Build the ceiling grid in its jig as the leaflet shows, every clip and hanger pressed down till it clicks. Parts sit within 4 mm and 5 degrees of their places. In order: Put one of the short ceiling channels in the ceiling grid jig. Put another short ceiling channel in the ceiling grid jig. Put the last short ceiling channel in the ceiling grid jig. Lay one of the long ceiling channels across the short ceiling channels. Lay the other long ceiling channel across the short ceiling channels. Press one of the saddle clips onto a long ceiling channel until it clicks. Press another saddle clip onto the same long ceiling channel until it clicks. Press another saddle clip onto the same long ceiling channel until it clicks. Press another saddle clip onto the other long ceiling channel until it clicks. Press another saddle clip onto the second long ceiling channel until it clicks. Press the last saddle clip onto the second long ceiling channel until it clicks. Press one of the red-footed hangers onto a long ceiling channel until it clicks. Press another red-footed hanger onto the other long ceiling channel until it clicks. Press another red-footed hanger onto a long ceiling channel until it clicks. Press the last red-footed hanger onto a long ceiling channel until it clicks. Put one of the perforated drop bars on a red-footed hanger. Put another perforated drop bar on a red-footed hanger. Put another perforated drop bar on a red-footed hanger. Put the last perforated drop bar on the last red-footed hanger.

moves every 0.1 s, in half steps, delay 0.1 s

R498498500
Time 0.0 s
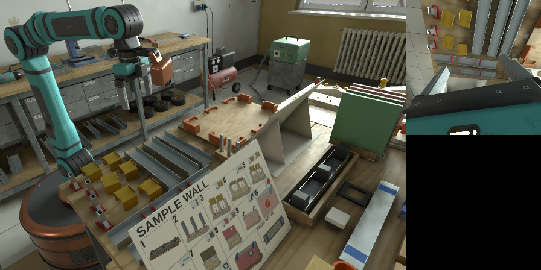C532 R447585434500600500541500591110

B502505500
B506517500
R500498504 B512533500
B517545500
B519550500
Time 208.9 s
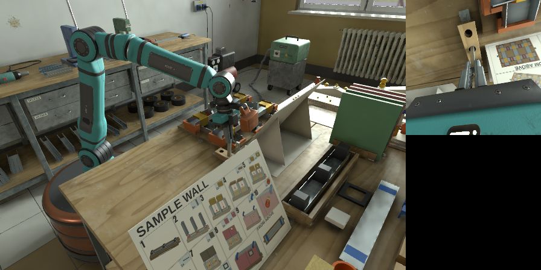C532 R524643459513598487570500572007

R500434502
R503416508
R514418535
R530428563
R546442597
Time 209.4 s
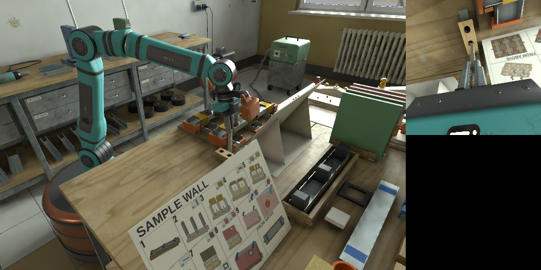C532 R526630462513598487570500572007

R557450618
R563454631
R565456637502500500500
R566458639
R566460639
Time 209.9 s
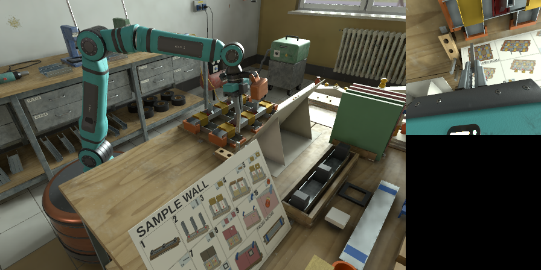C532 R538621486512598487570501571007

R566462639
R566462639
R566464639
R566464639
R566466639
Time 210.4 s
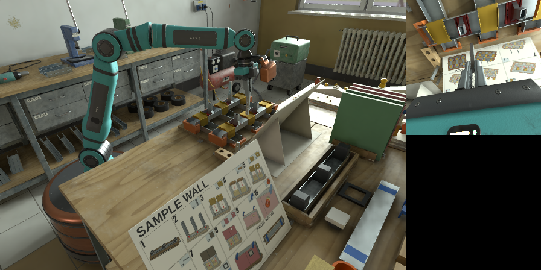C532 R551614513512598487570501571007

R565468637502502500500
R560474630
R555484616
R539498586
R525512555
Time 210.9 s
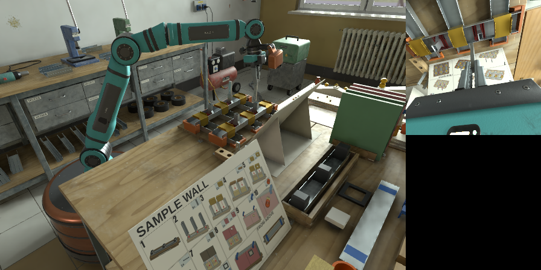C532 R563610537512599488571500571007

R512516529
hold
hold
hold
hold
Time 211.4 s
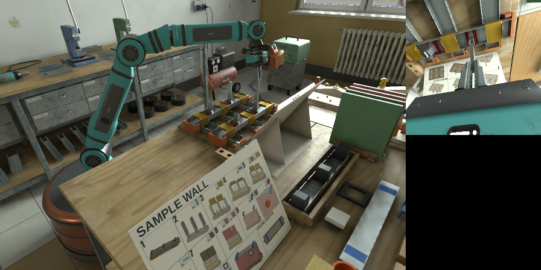C532 R565613541512599488571500571007

hold
hold
R498496496
hold
R496496497
hold
R496496499
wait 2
R498510498498500500500
R498524498
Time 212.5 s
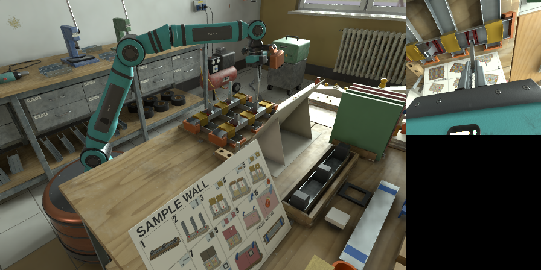C532 R565613541512599488571500571007

R498536498
R498540498
R498540498
R498540500
R498538498
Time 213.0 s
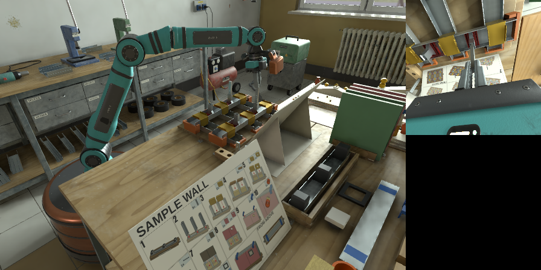C532 R565621541512598487571500571007

R496536500
R496524499
hold
hold
hold
